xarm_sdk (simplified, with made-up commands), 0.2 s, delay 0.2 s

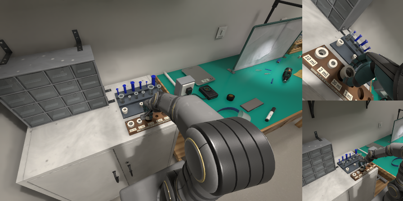R 413 -39 59, 0 0 -100, 100 0 0, 33, tips 13 16 105, 19 61 105, 5 61 105. Base. Head -24 46. Camera 13 126 603, 63 -28 -72, -41 -91 0
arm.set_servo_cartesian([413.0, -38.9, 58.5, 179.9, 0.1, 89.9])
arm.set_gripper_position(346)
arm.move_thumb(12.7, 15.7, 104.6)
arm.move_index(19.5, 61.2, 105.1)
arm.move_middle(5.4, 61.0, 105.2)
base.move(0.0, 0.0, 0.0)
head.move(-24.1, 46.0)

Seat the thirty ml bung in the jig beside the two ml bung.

arm.set_servo_cartesian([413.6, -38.9, 47.2, 180.0, 0.1, 89.9])
arm.set_gripper_position(188)
arm.move_thumb(13.3, 21.6, 104.0)
arm.move_index(19.6, 58.6, 105.0)
arm.move_middle(5.4, 58.1, 104.5)
